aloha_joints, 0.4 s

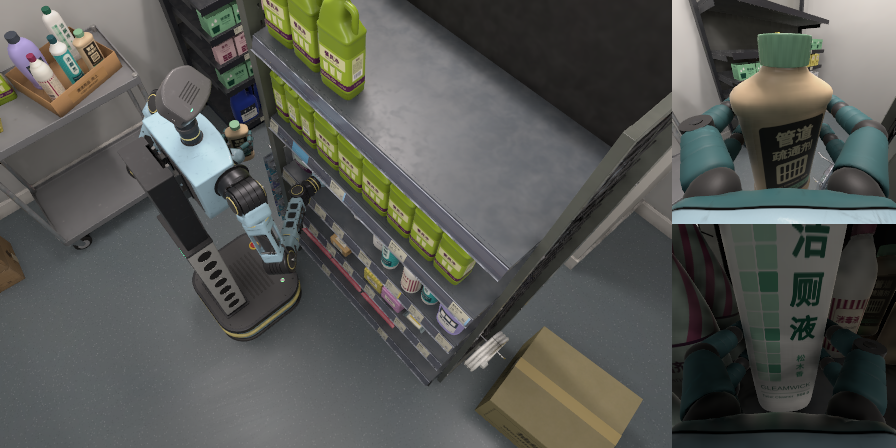R joints -6 29 -40 106 97 38 13, 510 -135 100, 99 10 0, 10 -99 0, 65, tips 18 -40 131, 19 41 131, -19 41 131, -19 -40 131. L joints -41 10 -46 119 67 90 7, 265 198 135, 72 70 0, 70 -72 0, 79, tips 19 48 131, 19 -47 131, -19 -47 131, -19 47 131. Torso joints 731. Base. Camera -176 -1018 1655, 28 39 -88, 77 -63 -3
[-0.722, 0.177, -0.804, 2.075, 1.173, 1.564, 0.129, 0.71, 0.019, 0.048, 0.131, 0.019, -0.047, 0.131, -0.019, -0.047, 0.131, -0.019, 0.047, 0.131, -0.100, 0.512, -0.706, 1.847, 1.699, 0.667, 0.235, 0.58, 0.018, -0.040, 0.131, 0.019, 0.041, 0.131, -0.019, 0.041, 0.131, -0.019, -0.040, 0.131, 0.731, 0.000, 0.000, 0.000]

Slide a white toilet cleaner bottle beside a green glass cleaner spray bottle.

[-0.723, 0.177, -0.805, 2.076, 1.172, 1.564, 0.128, 0.57, 0.019, 0.020, 0.128, 0.019, -0.008, 0.126, -0.020, -0.008, 0.126, -0.020, 0.010, 0.125, -0.070, 0.483, -0.719, 1.803, 1.696, 0.648, 0.230, 0.46, 0.018, -0.037, 0.131, 0.019, 0.037, 0.131, -0.019, 0.037, 0.131, -0.019, -0.036, 0.131, 0.731, 0.000, 0.000, 0.000]
